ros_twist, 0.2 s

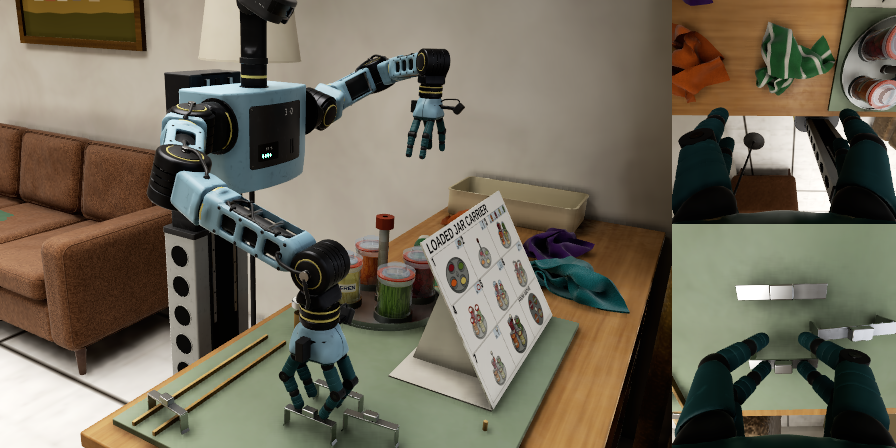R 542 -467 61, 0 0 -100, 100 -1 0, 30, tips 18 -23 131, 19 23 131, -19 23 131, -19 -23 131. L 363 324 310, 0 0 -100, 0 -100 0, 112, tips 19 66 131, 19 -66 131, -19 -66 131, -19 66 131. Base. Camera 973 -1160 611, -48 82 -31, 86 52 3

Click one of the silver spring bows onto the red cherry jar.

right_twist: {linear: {x: 0.000, y: 0.000, z: 0.000}, angular: {x: 0.00, y: 0.00, z: 0.00}}
right_gripper: {position: 0.022}
right_thumb: {thumb_x: 0.000, thumb_y: 0.009, thumb_z: 0.000}
right_index: {index_x: 0.000, index_y: -0.010, index_z: 0.000}
right_middle: {middle_x: 0.000, middle_y: -0.010, middle_z: 0.000}
right_ring: {ring_x: 0.000, ring_y: 0.010, ring_z: 0.000}
left_twist: {linear: {x: 0.000, y: 0.000, z: 0.000}, angular: {x: 0.00, y: 0.00, z: 0.00}}
left_gripper: {position: 0.112}
left_thumb: {thumb_x: 0.000, thumb_y: 0.000, thumb_z: 0.000}
left_index: {index_x: 0.000, index_y: 0.000, index_z: 0.000}
left_middle: {middle_x: 0.000, middle_y: 0.000, middle_z: 0.000}
left_ring: {ring_x: 0.000, ring_y: 0.000, ring_z: 0.000}
cmd_vel: {linear: {x: 0.000, y: 0.000}, angular: {z: 0.00}}
